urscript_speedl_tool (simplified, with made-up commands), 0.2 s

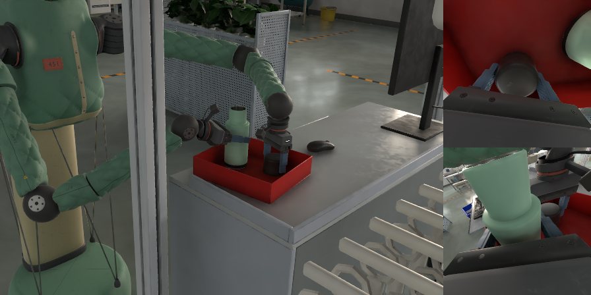R 82 614 1516, 88 26 40, 42 0 -91, 77. L 198 698 1468, 0 100 0, -51 0 86, 77. Camera 726, 1 40 92, 100 -3 0

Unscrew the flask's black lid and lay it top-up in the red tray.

right: speedl(in_tool([-0.001, 0.000, -0.002, 0.00, 0.00, 0.00]), a=5)
right: rq_move(0)
left: speedl(in_tool([0.000, 0.000, 0.000, -0.01, 0.01, 0.01]), a=5)
left: rq_move(29)
